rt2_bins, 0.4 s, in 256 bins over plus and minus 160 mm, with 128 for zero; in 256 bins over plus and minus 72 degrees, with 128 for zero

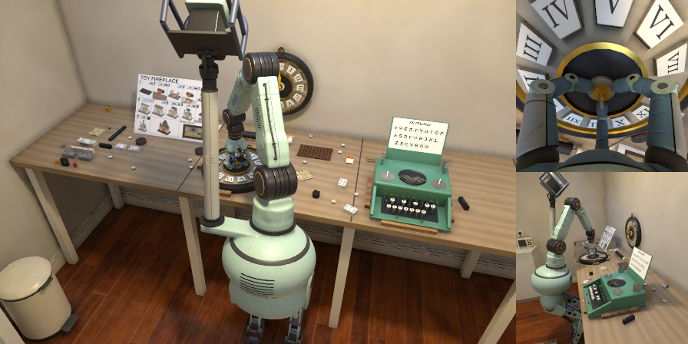R 287 254 817, 1 1 -100, -10 99 1, 32, tips 0 -24 133, 21 12 133, -20 12 133. Base. Camera -1063 -244 1858, 77 23 -60, 27 -96 -2

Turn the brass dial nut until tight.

0 128 128 127 127 128 160 216 128 132 128 126 126 128 131 126 128 128 128 128
